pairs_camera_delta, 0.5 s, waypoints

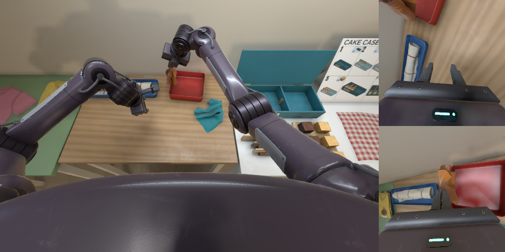R -88 -295 705, -34 4 94, 92 20 33, 3. L -199 -95 648, 0 3 100, 26 97 -3, 44. Base. Head 0 62. Camera 655, 0 -47 -88

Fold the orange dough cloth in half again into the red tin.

R: position x=+0 y=+0 z=+0 grip=-3 | L: position x=+0 y=+0 z=+0 | base forward=+0 left=+0 turn_left=+0.0 | head pan=+0.0 tilt=-0.1
